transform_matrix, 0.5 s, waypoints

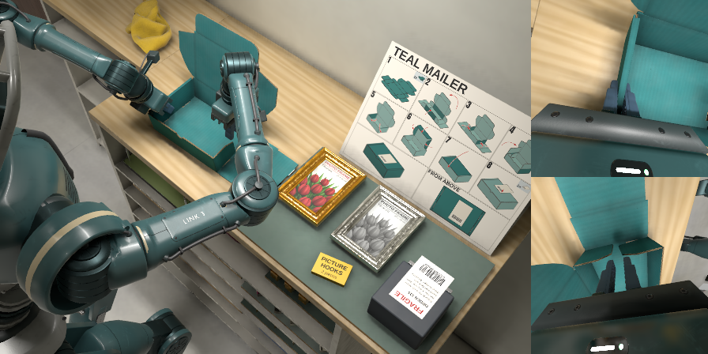R 531 -67 87, -6 9 -99, -100 -7 5, 16. L 502 146 39, 48 1 -88, 3 -100 1, 9. Base. Camera -59 -721 1124, 42 40 -81, 67 -74 -1
right matrix: 0.062 -0.997 -0.056 0.531 -0.994 -0.067 0.091 -0.067 -0.095 0.050 -0.994 0.087; gripper: 0.016
left matrix: 0.877 0.034 0.480 0.502 0.032 -0.999 0.012 0.146 0.480 0.005 -0.877 0.039; gripper: 0.009
base: 0.000 0.000 0.000

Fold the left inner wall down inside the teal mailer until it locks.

right matrix: 0.629 -0.777 0.032 0.539 -0.768 -0.614 0.182 -0.034 -0.122 -0.139 -0.983 0.099; gripper: 0.000
left matrix: 0.885 0.031 0.465 0.503 0.031 -0.999 0.007 0.148 0.465 0.008 -0.885 0.033; gripper: 0.000
base: 0.000 0.000 -0.001
